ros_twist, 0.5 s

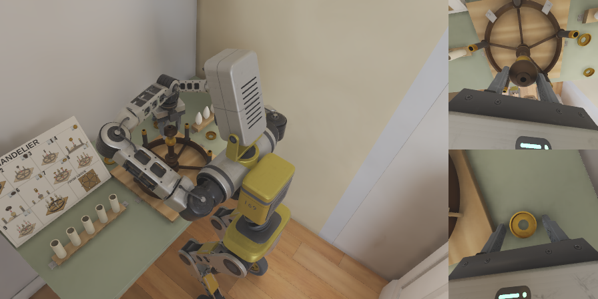R 621 -169 18, 9 47 -88, 98 -17 1, 76. L 370 1 263, 0 0 -100, -34 -94 0, 57. Base. Camera -284 627 1147, 36 -57 -74, -79 -61 8

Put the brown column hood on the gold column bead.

right_twist: {linear: {x: 0.000, y: 0.000, z: 0.000}, angular: {x: 0.00, y: 0.00, z: 0.00}}
right_gripper: {position: 0.076}
left_twist: {linear: {x: 0.001, y: 0.000, z: -0.067}, angular: {x: 0.00, y: 0.00, z: 0.00}}
left_gripper: {position: 0.047}
cmd_vel: {linear: {x: 0.000, y: 0.000}, angular: {z: 0.000}}
